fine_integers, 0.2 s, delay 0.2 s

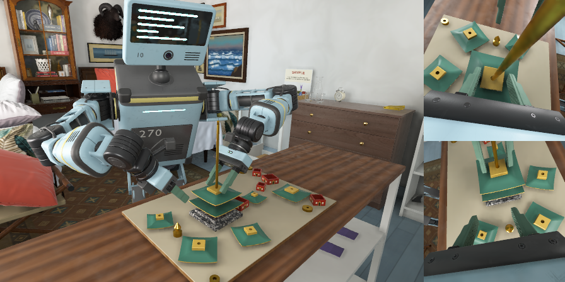R 573 -58 126, -24 62 -75, 93 36 0, 65. L 550 73 116, 23 -63 -74, -94 -35 0, 52. Base. Camera 1223 -213 477, -89 35 -29, 37 93 2
57315,-5788,12572,-14062,-20551,-5326,6515,55027,7304,11551,21362,-14748,8246,5189,0,0,0

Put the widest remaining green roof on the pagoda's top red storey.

57338,-5778,12543,-14061,-20547,-5330,6515,54852,7788,11698,21426,-14800,8176,5214,-10,-12,1
